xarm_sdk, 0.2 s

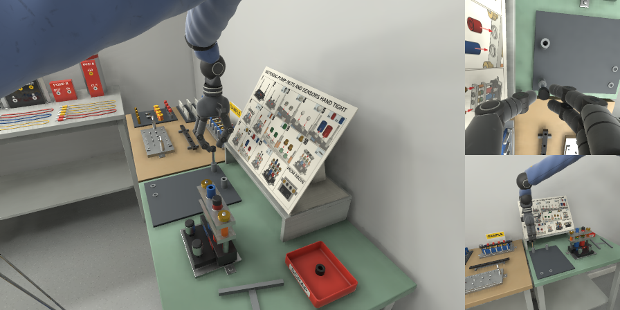R 792 -44 974, -5 2 -100, -94 34 5, 20, tips 0 -22 176, 15 21 178, -15 20 178. Camera 284 -696 1435, 57 63 -53, 73 -68 -2
arm.set_servo_cartesian([791.8, -43.5, 973.9, 177.2, 0.2, -110.2])
arm.set_gripper_position(111)
arm.move_thumb(0.0, -21.8, 176.3)
arm.move_index(15.2, 20.7, 178.2)
arm.move_middle(-15.2, 20.5, 178.3)

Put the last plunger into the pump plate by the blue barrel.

arm.set_servo_cartesian([791.6, -43.7, 964.3, 177.2, 0.3, -110.2])
arm.set_gripper_position(68)
arm.move_thumb(0.0, -17.8, 176.3)
arm.move_index(15.2, 15.7, 178.2)
arm.move_middle(-15.2, 14.5, 178.3)
